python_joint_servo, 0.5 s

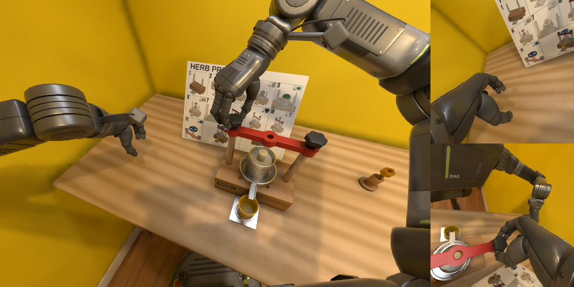R joints 109 38 -79 98 134 -84 -49, 377 -76 259, 0 -1 -100, -43 90 -1, 30, tips 13 25 124, 24 70 125, 6 69 124, -9 40 63, -21 39 57. L joints 103 60 -87 133 65 -84 73, 420 202 143, 0 0 -100, -100 0 0, 52, tips 15 -13 125, 24 -80 126, 7 -80 125, -10 -40 66, -22 -40 60. Torso joints 263. Base. Head -5 45. Camera 106 -6 489, 65 -6 -76, -8 -100 1
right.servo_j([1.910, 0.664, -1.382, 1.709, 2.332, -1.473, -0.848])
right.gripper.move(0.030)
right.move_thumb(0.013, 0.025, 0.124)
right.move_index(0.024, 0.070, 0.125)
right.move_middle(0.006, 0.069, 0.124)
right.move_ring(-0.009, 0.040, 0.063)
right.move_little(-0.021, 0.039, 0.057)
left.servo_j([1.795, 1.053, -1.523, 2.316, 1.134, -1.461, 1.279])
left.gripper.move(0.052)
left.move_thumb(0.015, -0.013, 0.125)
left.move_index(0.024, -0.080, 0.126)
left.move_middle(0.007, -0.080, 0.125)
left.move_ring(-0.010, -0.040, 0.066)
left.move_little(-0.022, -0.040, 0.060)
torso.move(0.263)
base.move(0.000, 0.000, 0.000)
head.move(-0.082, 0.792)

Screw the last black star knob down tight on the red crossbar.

right.servo_j([2.200, 0.830, -1.606, 2.087, 1.886, -1.101, 0.334])
right.gripper.move(0.015)
right.move_thumb(0.017, 0.047, 0.117)
right.move_index(0.023, 0.057, 0.122)
right.move_middle(0.006, 0.060, 0.121)
right.move_ring(-0.009, 0.040, 0.058)
right.move_little(-0.021, 0.039, 0.054)
left.servo_j([1.799, 1.053, -1.520, 2.315, 1.139, -1.464, 1.277])
left.move_little(-0.022, -0.040, 0.059)
torso.move(0.261)
head.move(-0.084, 0.792)
